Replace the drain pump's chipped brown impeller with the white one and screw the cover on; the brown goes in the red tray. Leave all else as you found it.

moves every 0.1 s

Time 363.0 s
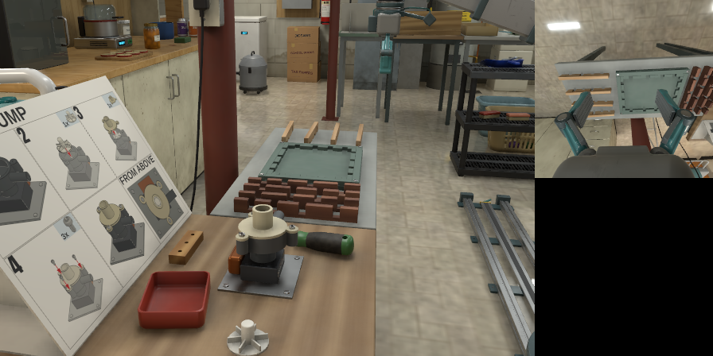C521 R568545559500600500481500402096e591496553

hold
B500504500
B500516500
B500531500
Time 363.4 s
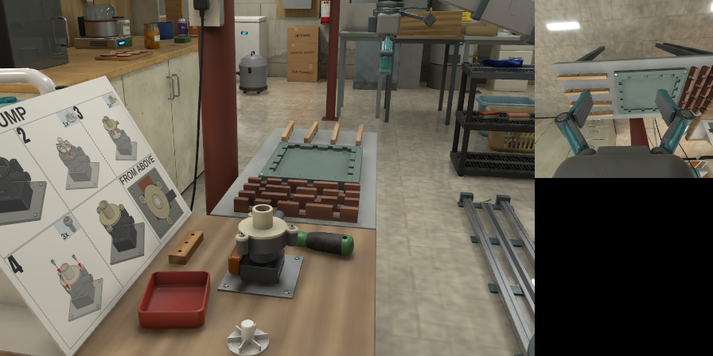C521 R567545556500600500481500402096e590496551

B499545500
B499555500
B500560500
B500560500
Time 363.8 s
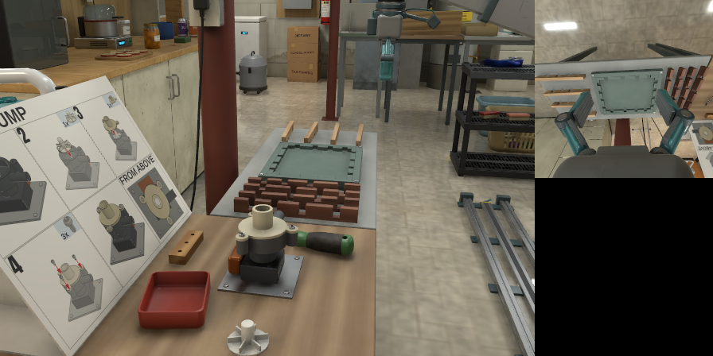C521 R563545533500600500481500402096e586496530

B499555500
B499546500
B500534501
B500519501
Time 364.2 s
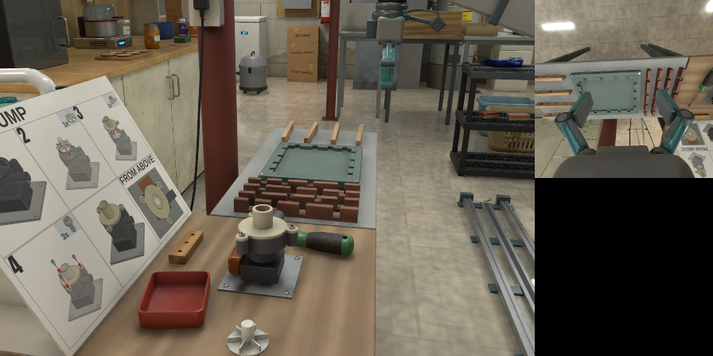C521 R559545514500600500481500402096e583496510

hold
hold
hold
hold
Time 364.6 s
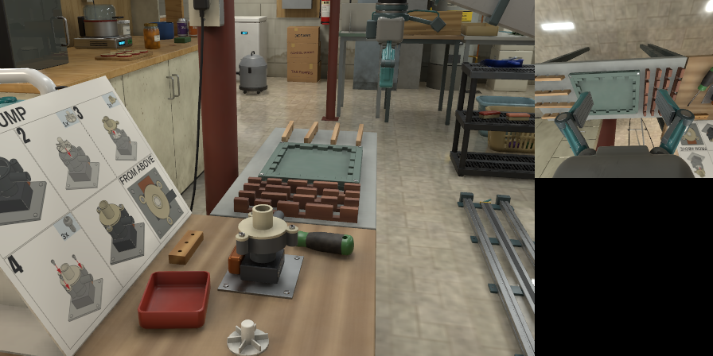C521 R560545515500600500481500402096e582496508

hold
hold
R498502497501497501460
R497504492502494503460
R494508485503488506460
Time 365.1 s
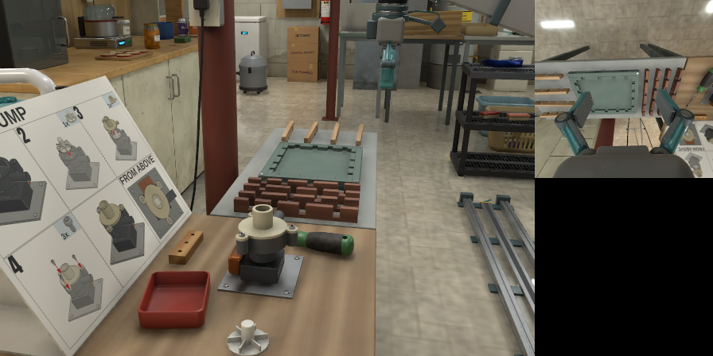C521 R559545514499600501483501401096e583496507

R491512478505483508500
R488516471507477511460
R485520465509472513471
R483522460511468514500
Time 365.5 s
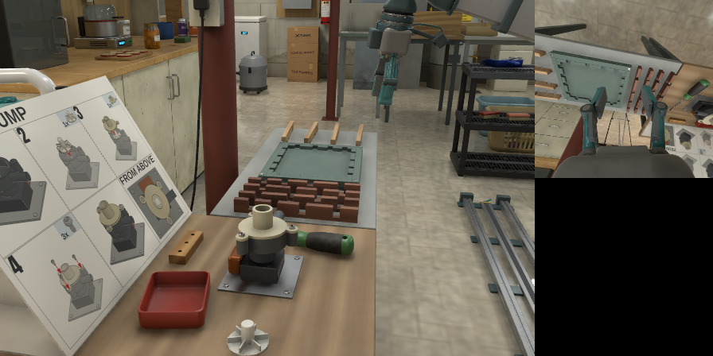C521 R556550505487599506507507400056e586501497

R483523457513466514500
R482522457516465514500
R483522457517465514500
R483521458519466513500
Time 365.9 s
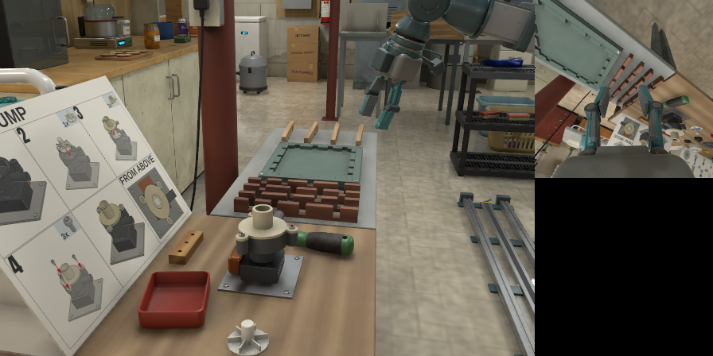C521 R550558490467594513542527413048e593511481

R483521459520466511500
R484520460522467510500
R484520461523468509500
R485518462525469508500
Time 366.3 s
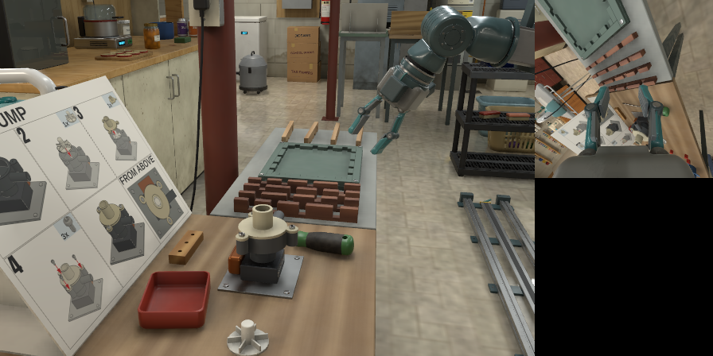C521 R545565477450584519565551445048e598521468

R485518463526469507500
R486517465527470506500
R486517466528471505500
R487516468529472504500
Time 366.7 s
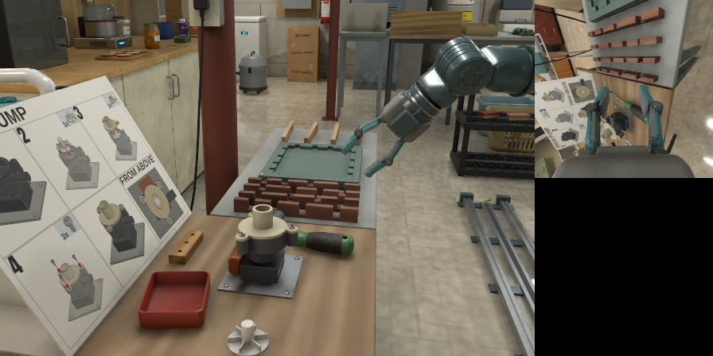C521 R540571465436573523573568489048e601531456

R488515468531473503500
R488514470532475502500
R488514470532476501500
R488514471533477500500
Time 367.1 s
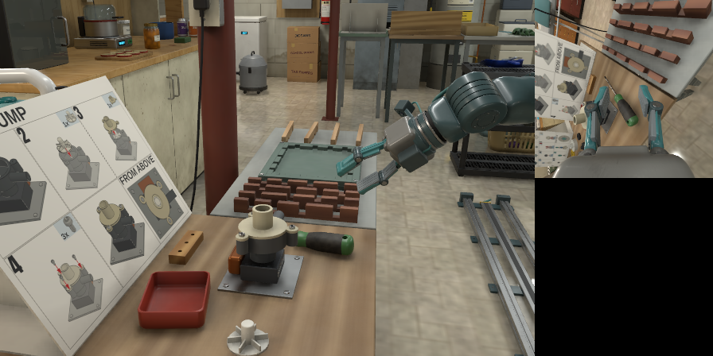C521 R536576454426561527567565535048e602541445

R489514472533477500500
R490514473534478500500
R490515473535479499500
R490516474535481498500
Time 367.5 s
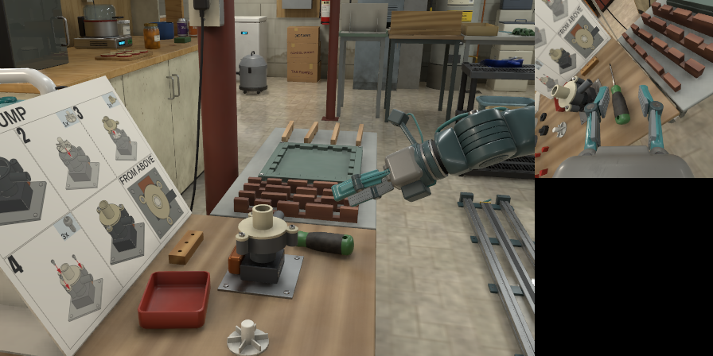C521 R533581445418550529552544573048e603550437

R490517475534483498500
R491516478530486499500
R493515482526488499500
R495511486519491499500
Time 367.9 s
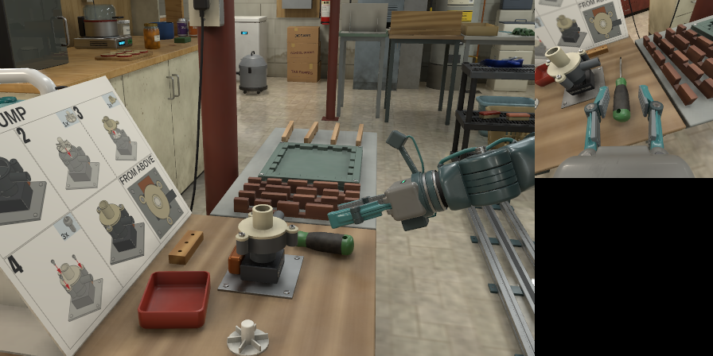C521 R530586437413539530538512592048e602560429

R497508490514494499500
R498504495
R499502498
R500501500501499500500
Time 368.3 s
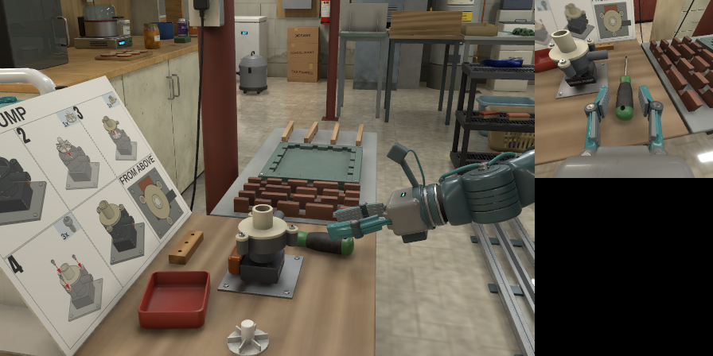C521 R529588434412536530533500595048e601563427

hold
hold
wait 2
R499500500
R498502500500501500500
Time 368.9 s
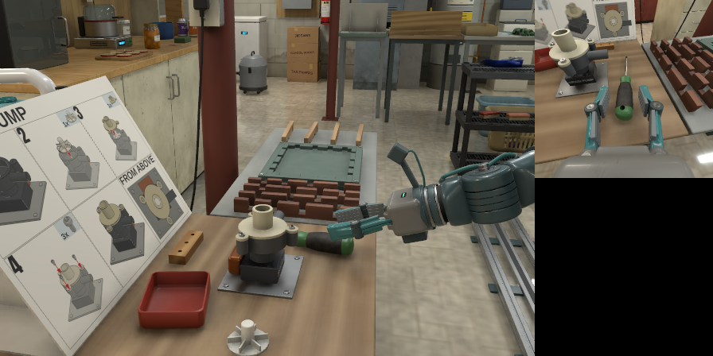C521 R529588435412536530532500595048e602563427

R497504501500502500500
R497506501500503500500
R497506501500503500500
R497506501500503500500
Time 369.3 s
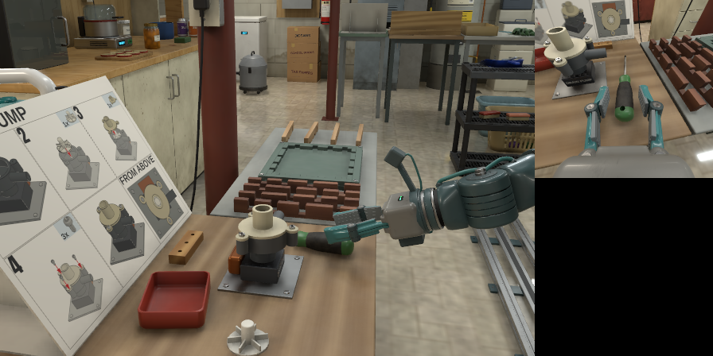C521 R528590435412536532535500594048e600564426

R497506500
R498506500
R499507500
R500507500
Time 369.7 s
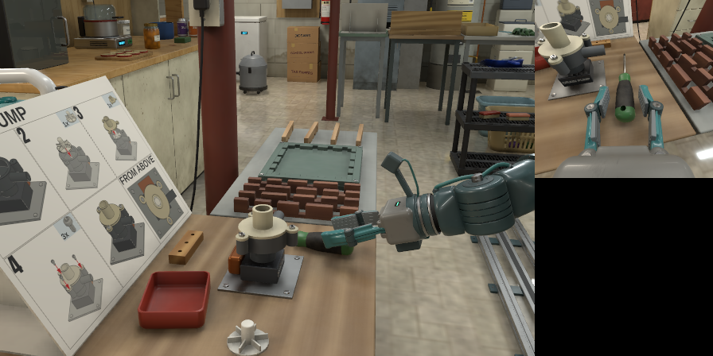C521 R527592435413536534536500593048e599566426

R500508500
R500507500
R500507500
R500507500
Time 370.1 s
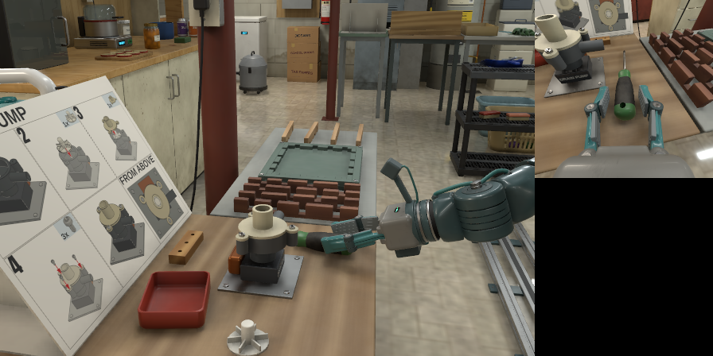C521 R527594435413536534536500593048e599568426

R500507500
R500507500
R500507500
R500507500
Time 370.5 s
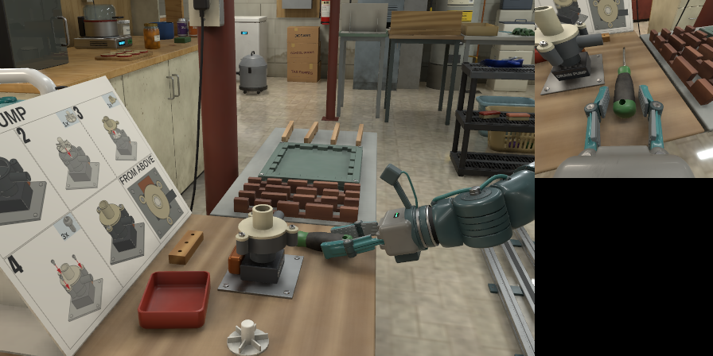C521 R527597435413536534536500593048e599570426

R500508500
R500508500
R500500500
hold
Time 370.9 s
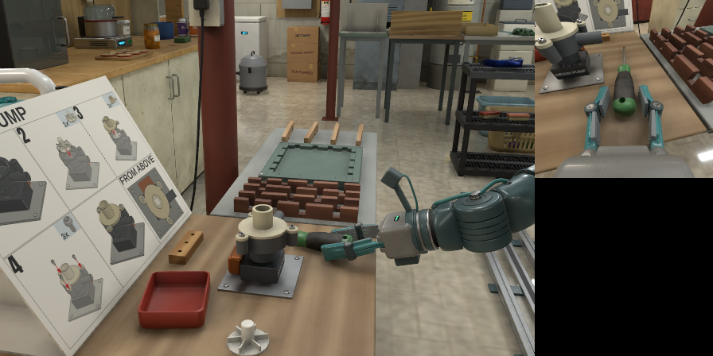C521 R527597435412535534536500593048e599572426

hold
hold
hold
hold
R500500501500500501500
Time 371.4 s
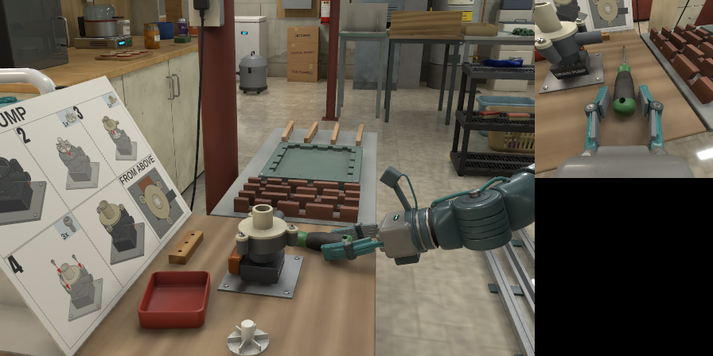C521 R527597435413536534536500593048e599571426

R500500501501500503500
R501500500503500506500
R501500500504500509500
R501500500505500512500
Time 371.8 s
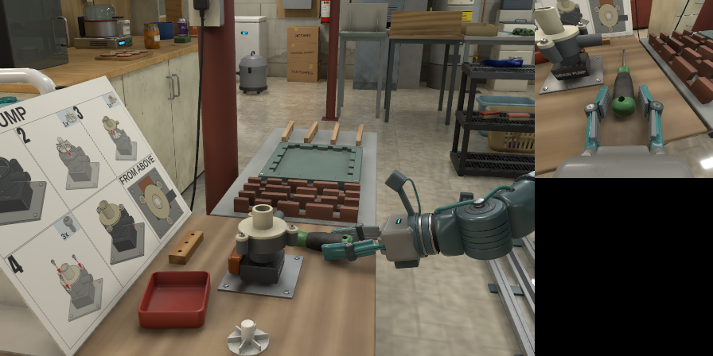C521 R527597435411528535536500593048e600574425

R500500500506500514500
R500501499506500515500
R500500499505500514500
R501500499504500510500
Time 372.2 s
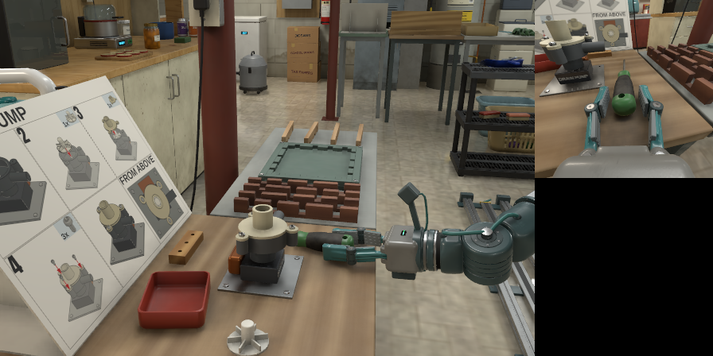C521 R527597435407511536536500593048e601582425

R501500500503500507500
hold
R500500500
hold
R500500500500500500460
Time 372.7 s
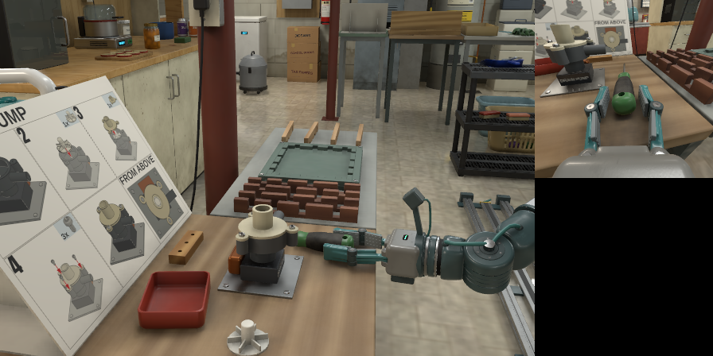C521 R528597435407506536536500593048e602585424

R500500500500500500460
R500500500500500500460
R500500500500500500460
R500500500500500500464
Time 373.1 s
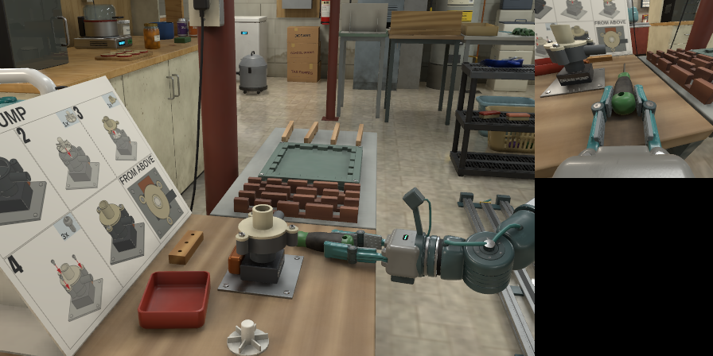C521 R528597435407506536536500593033e602585424

hold
hold
hold
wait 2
R500497500499501500500
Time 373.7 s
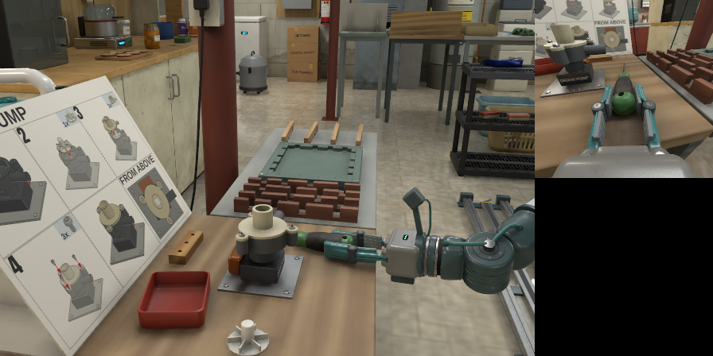C521 R528597435407506536536500593032e602585424

R500494500497501500500
R500487500492501501500
R499481500486502502500
R499473500478503504500
